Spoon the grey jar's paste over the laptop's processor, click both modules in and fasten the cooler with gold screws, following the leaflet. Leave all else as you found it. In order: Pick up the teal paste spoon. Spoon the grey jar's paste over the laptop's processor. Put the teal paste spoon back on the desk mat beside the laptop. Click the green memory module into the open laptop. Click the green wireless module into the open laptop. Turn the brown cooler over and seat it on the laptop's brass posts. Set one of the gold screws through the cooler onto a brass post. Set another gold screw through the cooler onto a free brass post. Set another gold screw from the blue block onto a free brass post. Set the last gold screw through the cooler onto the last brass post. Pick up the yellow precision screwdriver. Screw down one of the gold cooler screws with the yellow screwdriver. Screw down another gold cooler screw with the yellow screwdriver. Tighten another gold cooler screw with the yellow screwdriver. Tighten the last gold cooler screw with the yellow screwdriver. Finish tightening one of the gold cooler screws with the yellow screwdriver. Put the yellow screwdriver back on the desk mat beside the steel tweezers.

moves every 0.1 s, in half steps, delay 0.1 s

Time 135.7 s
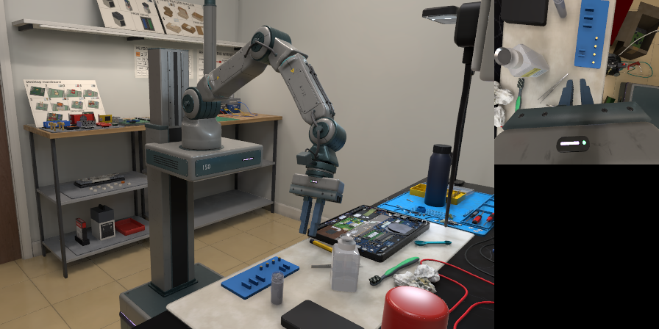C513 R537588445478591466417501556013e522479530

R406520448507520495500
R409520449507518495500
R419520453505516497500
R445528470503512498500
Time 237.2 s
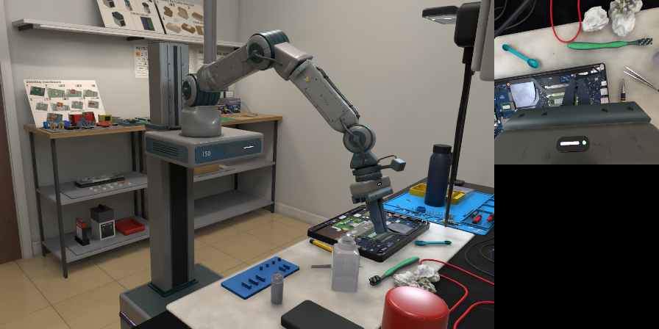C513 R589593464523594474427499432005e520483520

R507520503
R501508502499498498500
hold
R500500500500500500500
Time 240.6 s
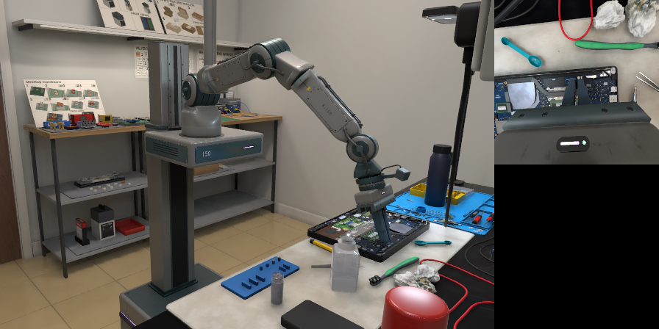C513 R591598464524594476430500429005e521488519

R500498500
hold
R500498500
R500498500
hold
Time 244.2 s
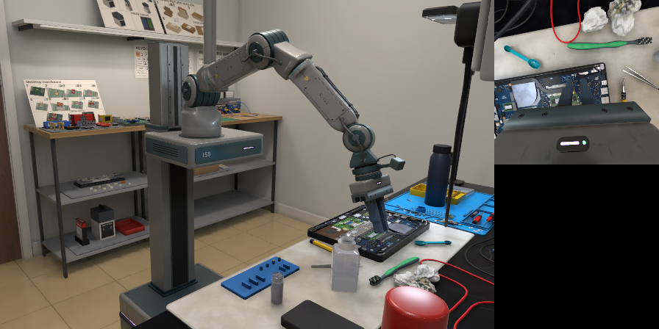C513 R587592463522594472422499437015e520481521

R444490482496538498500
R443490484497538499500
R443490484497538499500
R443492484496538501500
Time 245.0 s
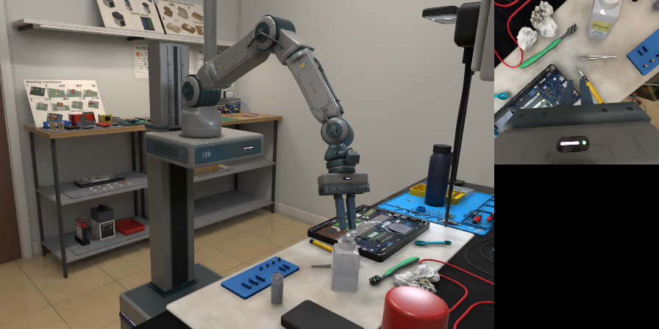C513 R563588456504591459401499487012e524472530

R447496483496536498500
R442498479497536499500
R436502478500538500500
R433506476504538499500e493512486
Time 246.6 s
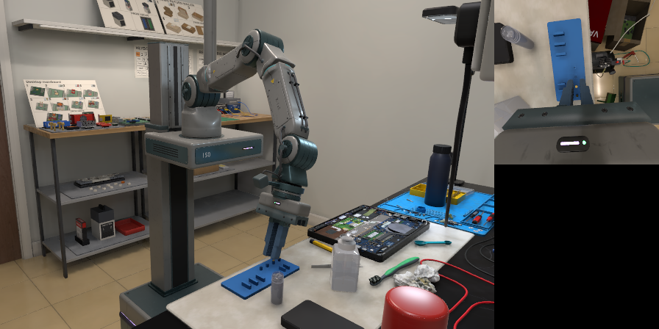C513 R518597439476594476430500571012e516484517

hold
R502502499
R502504499
R502506499
R502504499
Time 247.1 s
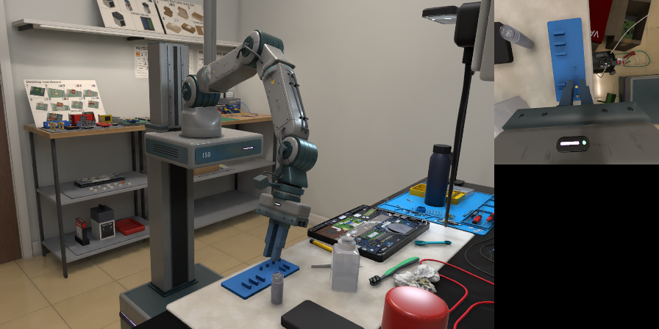C513 R519598438476594476429500571012e516484517

R502502499
hold
hold
R498502501
hold
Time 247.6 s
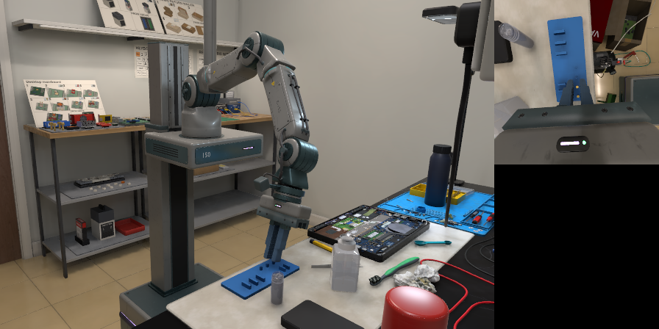C513 R519598438476594476429500571012e516485517

R498502501
hold
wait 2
R502498499
R502496499
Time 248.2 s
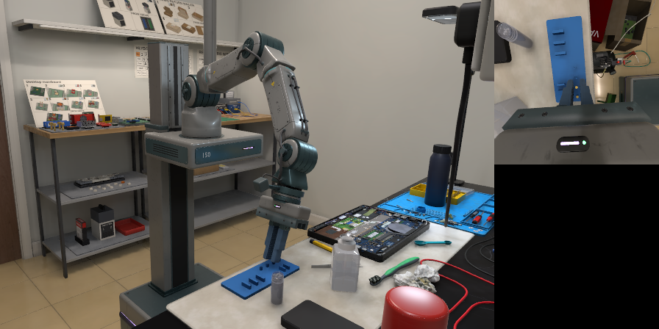C513 R519599438476594476429500571012e516485517

hold
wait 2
R500502500
R500504500
hold
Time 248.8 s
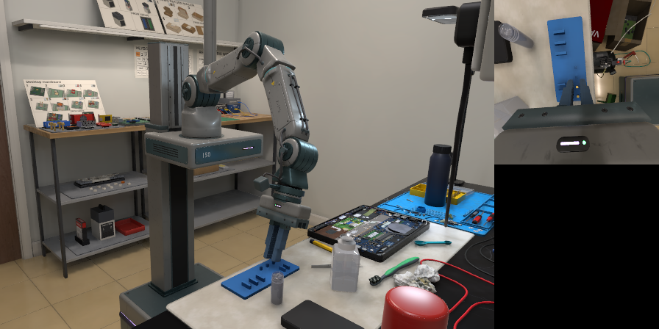C513 R519598438476594476429500571012e516485517

hold
hold
R498498501
R498496501
hold
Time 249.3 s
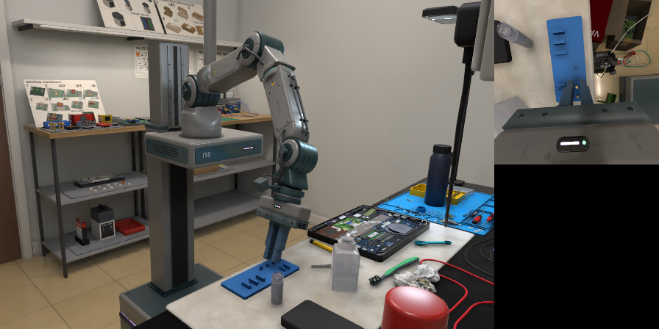C513 R519599438476594476429500571012e516485517

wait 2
R500502500
hold
R502502499
hold
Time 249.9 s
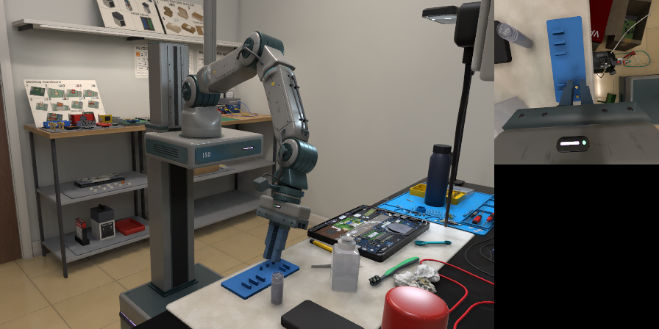C513 R519599438476594476429500571012e516485517

hold
hold
R498498501
hold
R500498500
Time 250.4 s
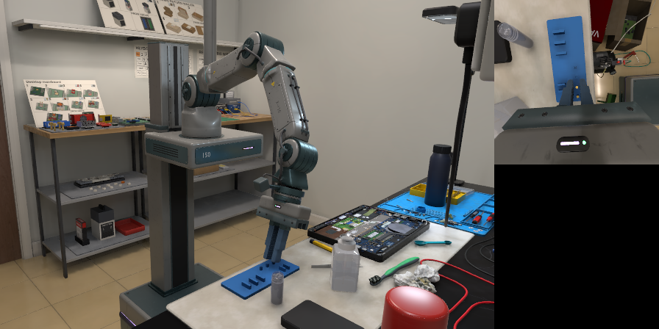C513 R519598438476594476429500571012e516485517

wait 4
R500502500
R500504500
hold
hold
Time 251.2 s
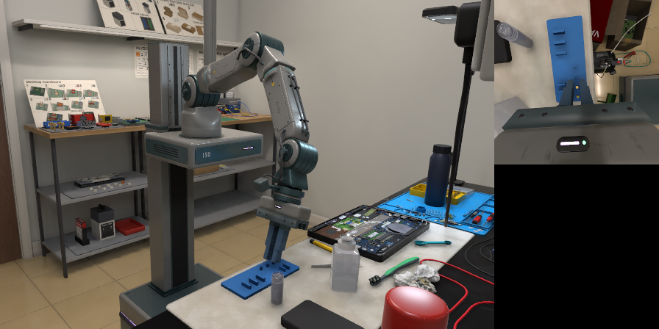C513 R519599438476594476429500571012e516485517

hold
hold
hold
R500498500
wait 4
R498502501
hold
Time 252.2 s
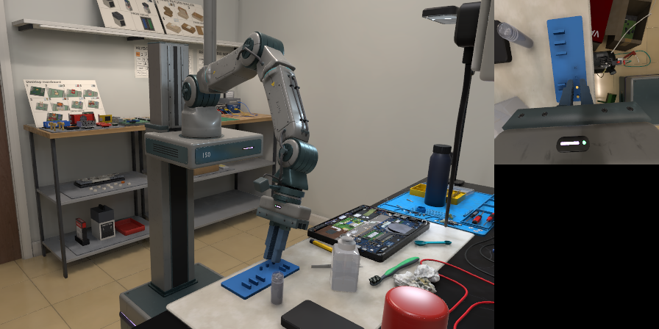C513 R519599438476594476429500571012e516485517

R500502500
hold
hold
R500500500500500500497
hold
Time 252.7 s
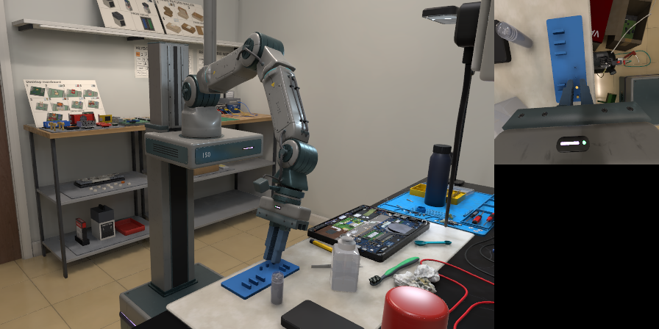C513 R519599438476594476429500571012e516485516

R500500500500500500497
hold
hold
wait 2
R500500500500500500509
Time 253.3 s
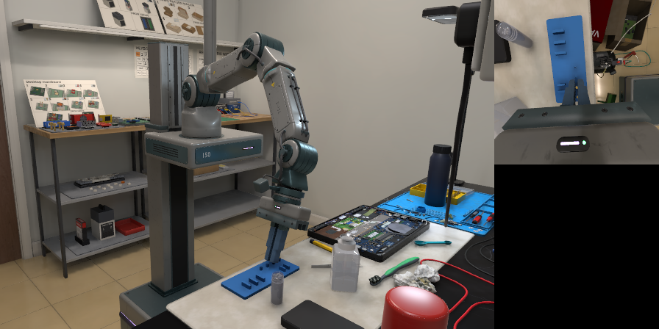C513 R519599438476594476429500571004e516485516

hold
hold
hold
R500500500500500500509
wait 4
R500498500
R500496500
R500492500
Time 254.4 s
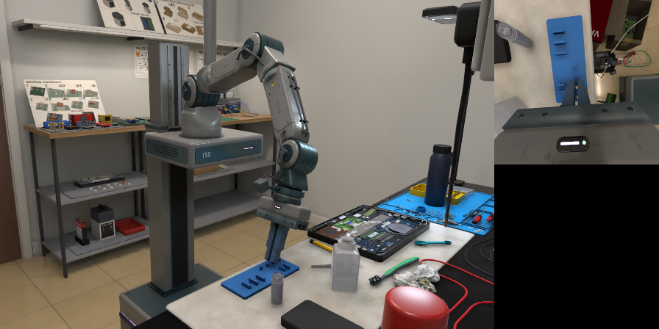C513 R519599438476594476429500571005e516485516

hold
hold
hold
R512482506500494500500
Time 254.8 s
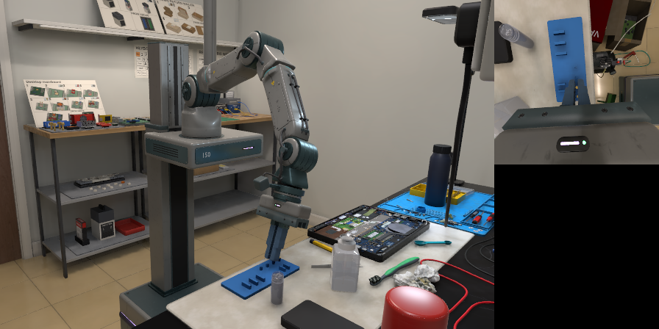C513 R519598438476594476429500571005e516485517

R523466513498486501500
R544466521498474501500
R556482529497466502500
R563490532497464502500
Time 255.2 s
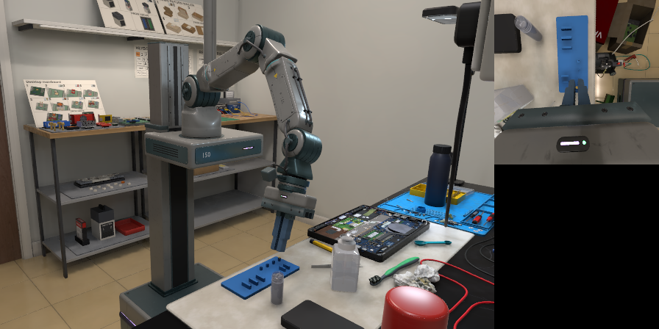C513 R524593441478594473423500563005e517480520

R566488532497464502500
R566488532497462499500e523478530
R566490532497462499500e522480529
R564492533497462502500
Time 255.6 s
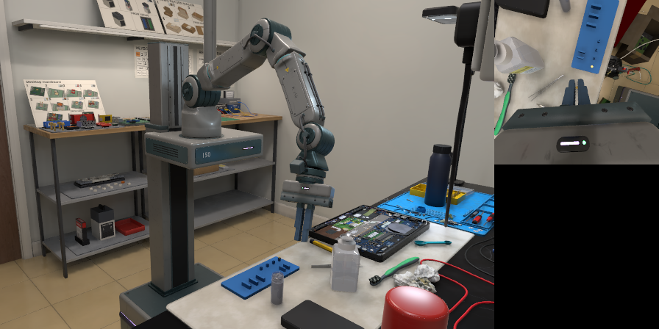C513 R537591447486593466408500540005e522475526

R567492534497462502500
R567492534496462501500
R564494533497464499500
R565498535498462501500
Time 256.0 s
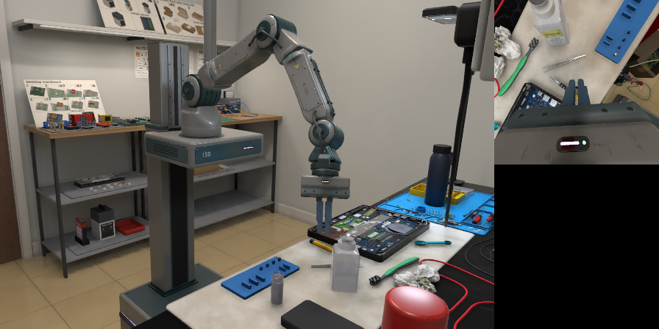C513 R551589454495592461401500513005e526471532

R567500534501462502500
R567502537503462501500
R565502535503464501500
R565504535503464501500
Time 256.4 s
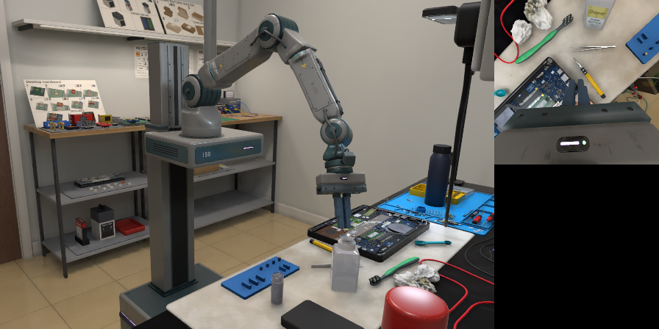C513 R565589462505592461401499485005e527471533

R567506537503462501500
R567508537503462501500
R567508537503462501500
R565510538503462501500
